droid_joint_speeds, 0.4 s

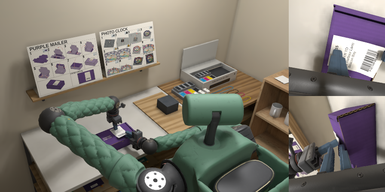R joints 48 40 -80 127 156 78 -1, 706 -57 84, 98 9 -20, -21 8 -98, 13. L joints 99 22 -115 94 97 -61 -21, 804 -29 79, 4 -12 -99, -100 -1 -4, 0. Torso joints 708. Base. Camera -456 705 1285, 67 -50 -55, -58 -81 4

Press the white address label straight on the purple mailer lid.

[-0.05, 0.03, -0.05, 0.17, -0.08, 0.14, -0.02, 0.88, -0.01, 0.00, 0.00, 0.00, 0.00, 0.00, 0.00, 1.00, 0.005, 0.000, 0.000, 0.000]
